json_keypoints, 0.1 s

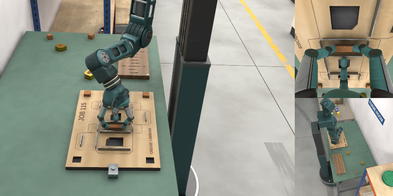R 188 306 31, 0 1 -100, 86 -50 0, 41, tips 0 -32 152, 29 17 152, -18 10 149. Base. Camera 170 1274 853, -7 -80 -59, -100 5 6
{"arm": {"points": [188.1, 304.8, 150.7, 161.5, 321.1, 30.9, 214.5, 290.3, 30.6], "thumb": [0.0, -32.5, 152.4], "index": [29.4, 17.0, 152.3], "middle": [-17.7, 10.2, 149.1]}, "base": [0.0, 0.0, 0.000]}

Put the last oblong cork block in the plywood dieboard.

{"arm": {"points": [188.0, 304.8, 150.5, 167.9, 317.5, 30.6, 208.1, 294.1, 30.4], "thumb": [0.0, -28.5, 151.4], "index": [23.4, 14.0, 150.3], "middle": [-18.1, 10.3, 148.6]}, "base": [-0.1, 0.0, 0.000]}
